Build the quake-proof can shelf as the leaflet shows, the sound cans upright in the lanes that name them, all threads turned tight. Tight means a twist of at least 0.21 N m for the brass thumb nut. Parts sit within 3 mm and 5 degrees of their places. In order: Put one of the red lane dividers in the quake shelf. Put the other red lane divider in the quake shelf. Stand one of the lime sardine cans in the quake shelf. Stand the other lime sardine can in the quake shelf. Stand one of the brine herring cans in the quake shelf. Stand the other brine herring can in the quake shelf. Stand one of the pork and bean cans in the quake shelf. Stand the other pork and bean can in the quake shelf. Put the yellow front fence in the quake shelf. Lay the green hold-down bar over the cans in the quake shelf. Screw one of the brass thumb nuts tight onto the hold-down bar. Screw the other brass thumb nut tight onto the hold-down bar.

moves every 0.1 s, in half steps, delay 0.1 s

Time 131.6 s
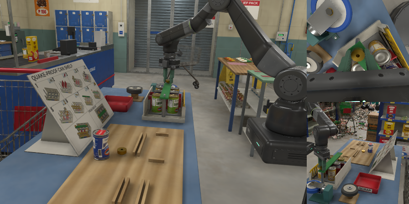C518 R524574584500600500563500423031e572471518

R502500499501608502500
R501500498500608500500
R501500498500604500500
R501500498500572500500
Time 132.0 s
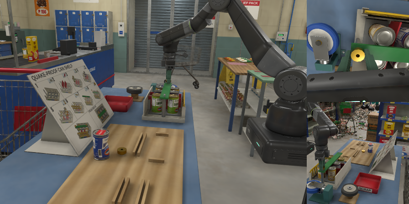C518 R524574584500600500487500401031e572471518

hold
hold
R501500498500500500500
hold
R501500498500500500510
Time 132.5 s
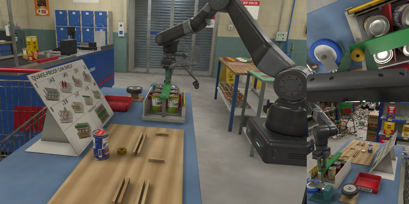C518 R524574584500600500465500406031e572471518

R501500498500500500508
hold
hold
R501496498500496500500
